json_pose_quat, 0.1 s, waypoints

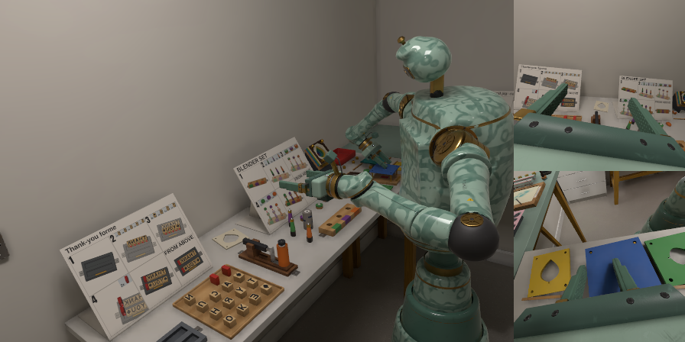R 86 -633 68, -67 36 -65, 47 88 0, 47. L 466 192 374, 79 -60 -7, -61 -79 -11, 110. Base. Camera 393 1269 837, 16 -92 -37, -98 -12 -12
{"right": {"position": [0.086, -0.633, 0.068], "rotation": [0.406, -0.221, -0.881, -0.104], "gripper": 0.047}, "left": {"position": [0.466, 0.192, 0.374], "rotation": [0.181, 0.679, -0.272, 0.657], "gripper": 0.110}, "base": [0.000, 0.000, 0.000]}

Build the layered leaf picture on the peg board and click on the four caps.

{"right": {"position": [0.086, -0.633, 0.063], "rotation": [0.409, -0.221, -0.879, -0.104], "gripper": 0.045}, "left": {"position": [0.466, 0.193, 0.374]}, "base": [0.000, 0.000, 0.001]}
